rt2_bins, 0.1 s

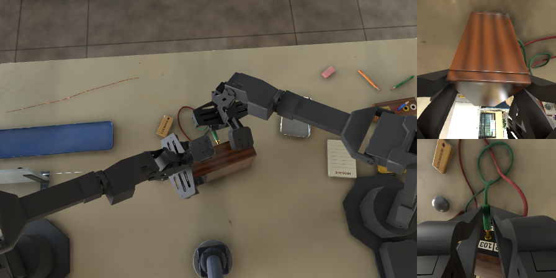R 326 -46 91, -11 23 -97, 23 -94 -25, 10. L 229 3 96, 13 -52 -84, 97 23 0, 58. Camera 23 6 972, 30 -4 -95, -13 -99 0

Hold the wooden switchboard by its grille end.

0 126 127 128 128 128 128 255 128 128 128 128 129 132 70
